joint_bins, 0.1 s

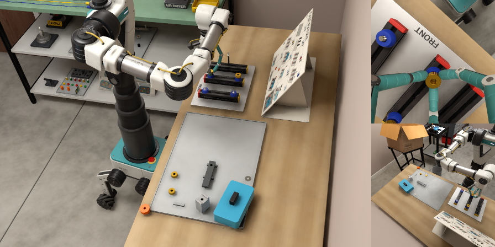R joints 81 7 -81 99 -100 100 162, 381 131 74, 1 0 -100, -31 95 0, 19, tips 0 -16 198, 14 8 199, -13 8 199. Torso joints 355. Base. Camera 1021 -1274 1375, -34 60 -72, 91 40 -9

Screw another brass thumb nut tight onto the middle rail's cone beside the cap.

128 128 128 128 128 128 123 6 128 122 130 136 132 132 120 133 132 128 128 128 128
